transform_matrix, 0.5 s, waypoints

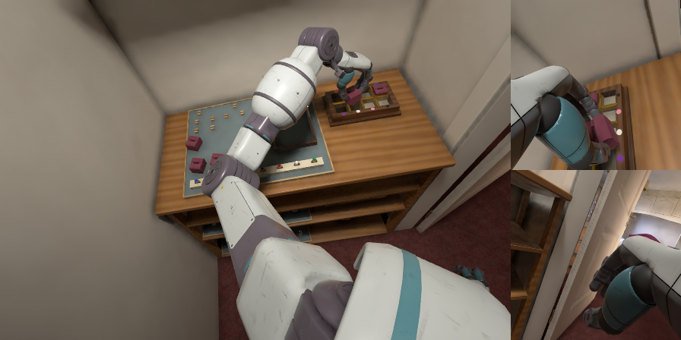R 428 -70 624, 56 12 -82, 83 -17 53, 30, tips 21 33 154, 30 83 155, 6 83 154. L 772 424 944, 3 -3 -100, -84 55 -4, 40, tips 21 -27 153, 29 -87 154, 5 -88 154. Base. Camera 61 249 1604, 38 40 -83, 51 -84 -18
right matrix: 0.075 0.828 0.556 0.428 0.977 -0.172 0.124 -0.070 0.198 0.534 -0.822 0.624; gripper: 0.030; thumb: 0.021 0.033 0.154; index: 0.030 0.083 0.155; middle: 0.006 0.083 0.154
left matrix: -0.547 -0.836 0.029 0.772 -0.837 0.546 -0.034 0.424 0.012 -0.043 -0.999 0.944; gripper: 0.040; thumb: 0.021 -0.027 0.153; index: 0.029 -0.087 0.154; middle: 0.005 -0.088 0.154
base: 0.000 0.000 0.000

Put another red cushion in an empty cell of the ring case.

right matrix: 0.073 0.828 0.556 0.428 0.977 -0.171 0.126 -0.070 0.200 0.534 -0.822 0.623
left matrix: -0.790 -0.613 0.023 0.857 -0.613 0.789 -0.041 0.344 0.007 -0.046 -0.999 0.912; gripper: 0.025; thumb: 0.023 -0.044 0.149; index: 0.029 -0.074 0.151; middle: 0.006 -0.081 0.152
